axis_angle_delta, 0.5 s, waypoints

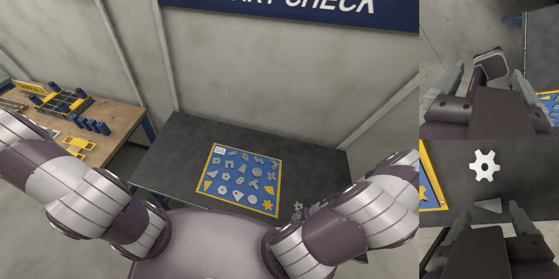R 224 -397 53, 1 -1 -100, -6 -100 1, 76. L 168 461 195, 0 0 -100, 84 -54 0, 94. Base. Camera 14 10 885, 59 8 -80, 13 -99 0

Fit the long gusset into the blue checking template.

right position: -0.1 0.2 -3.4; rotation: -0.07 0.17 -0.98 0.8
left position: 0.0 0.0 0.0
base: 0.0 0.0 0.0
